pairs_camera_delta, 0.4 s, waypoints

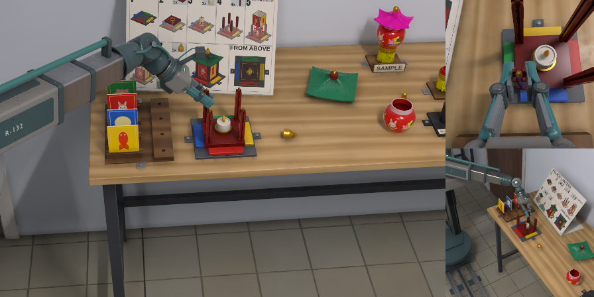R -40 -129 1932, 68 49 54, 11 66 -74, 13. Base. Camera 1284, 3 -75 -66

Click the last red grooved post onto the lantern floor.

position x=-1 y=+4 z=+3 rotation rx=+0.0 ry=+0.0 rz=-0.1 grip=+19 | base forward=+0 left=+0 turn_left=+0.0
